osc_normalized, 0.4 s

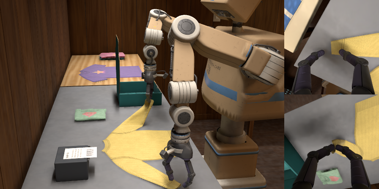R 330 -245 118, 0 0 -100, 35 94 0, 0, tips 0 1 144, 0 17 144. L 322 324 31, 0 0 -100, 63 -78 0, 39, tips 0 28 146, 0 -27 147. Base. Camera 560 1200 628, -13 -94 -32, -99 13 0

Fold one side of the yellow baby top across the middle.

[0.001, 0.282, 0.142, -0.004, -0.001, 0.315, 1.00, 0.000, 0.000, 0.000, 0.000, 0.000, 0.000, -0.001, 0.002, -0.001, 0.000, 0.000, 0.000, 0.38, 0.000, 0.000, 0.000, 0.000, 0.000, 0.000, 0.000, 0.000, 0.000]
